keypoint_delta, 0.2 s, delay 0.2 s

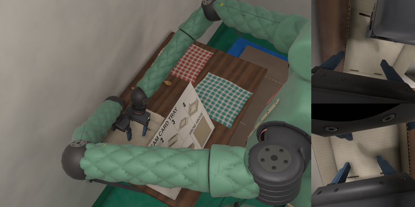R -103 1517 955, -12 97 -23, -88 0 48, 80. L -181 1485 918, 3 100 -2, 85 -3 -53, 110. Base. Camera 1534, 0 81 59, 100 1 0

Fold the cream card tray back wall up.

R500508500502499498495499504 L486480508501500500501501500 B500500500
